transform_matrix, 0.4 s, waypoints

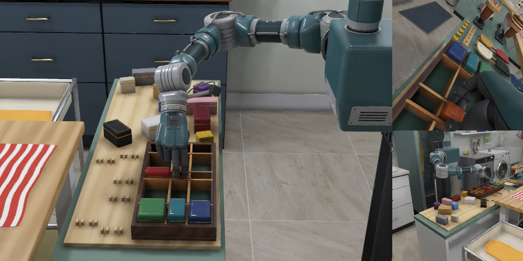R 464 77 869, -3 2 -100, -1 100 3, 22, tips 15 27 124, 24 65 125, 6 64 125, -10 43 56, -22 42 51. Base. Camera 411 1326 1647, 1 -88 -47, -100 -2 1
matrix: -1.000 -0.013 -0.029 0.464 -0.014 1.000 0.025 0.077 0.028 0.025 -0.999 0.869; gripper: 0.022; thumb: 0.015 0.027 0.124; index: 0.024 0.065 0.125; middle: 0.006 0.064 0.125; ring: -0.010 0.043 0.056; little: -0.022 0.042 0.051
base: 0.000 0.000 0.000

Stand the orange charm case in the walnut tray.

matrix: -0.999 -0.013 -0.029 0.464 -0.014 1.000 0.024 0.076 0.029 0.024 -0.999 0.866; gripper: 0.026; thumb: 0.015 0.025 0.124; index: 0.024 0.067 0.125; middle: 0.006 0.066 0.126; little: -0.021 0.042 0.051
